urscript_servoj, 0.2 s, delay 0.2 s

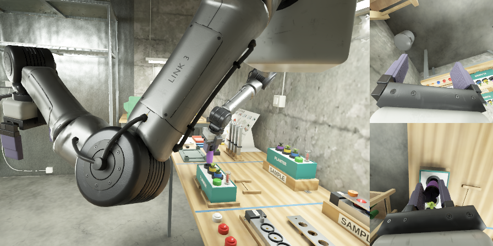R joints 25 67 -82 120 14 -70 -63, 301 -373 1045, 30 -27 -92, -66 -75 0, 31. L joints 21 21 -8 105 -151 115 22, 495 294 1194, 8 -7 -99, 10 -99 7, 94. Torso joints 683. Base. Camera -4 612 1345, 40 -90 -18, -91 -41 4
servoj([0.4355, 1.1672, -1.4264, 2.0900, 0.2411, -1.2184, -1.0994]) # right
rq_move(170) # right
servoj([0.3607, 0.3690, -0.1383, 1.8242, -2.6318, 2.0109, 0.3780]) # left
rq_move(0) # left
set_torso([0.683])
set_base([0.000, 0.000, 0.0000])

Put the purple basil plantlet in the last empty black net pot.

servoj([0.4103, 1.1240, -1.4349, 1.9976, 0.2165, -1.1547, -1.0904]) # right
rq_move(175) # right
